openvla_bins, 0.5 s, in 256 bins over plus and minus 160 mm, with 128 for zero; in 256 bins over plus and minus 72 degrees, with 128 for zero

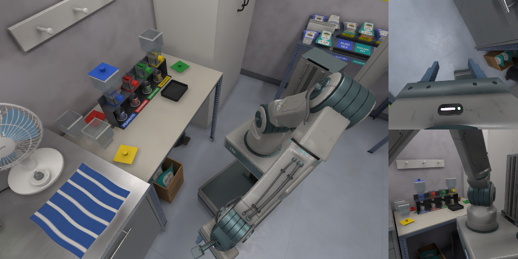R 40 380 665, -26 70 67, -58 -67 47, 72. Base. Camera 940, 0 -60 -80

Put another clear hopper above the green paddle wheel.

128 128 128 128 128 128 168 166 122 97
